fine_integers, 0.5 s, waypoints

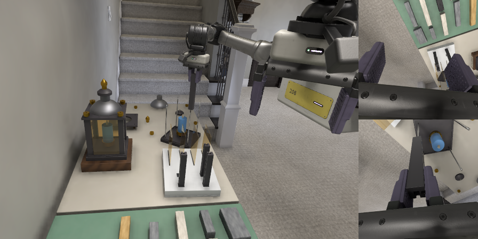R 411 -278 340, 0 0 -100, 76 -65 0, 20. L 498 383 483, 0 0 -100, 77 -64 0, 94. Base. Camera 741 629 603, -26 -86 -43, -96 26 7
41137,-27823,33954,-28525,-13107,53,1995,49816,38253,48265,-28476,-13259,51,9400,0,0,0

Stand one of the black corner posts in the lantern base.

41201,-27935,32177,-28523,-13121,21,1141,49819,38270,48309,-28476,-13260,53,9400,1,-4,0
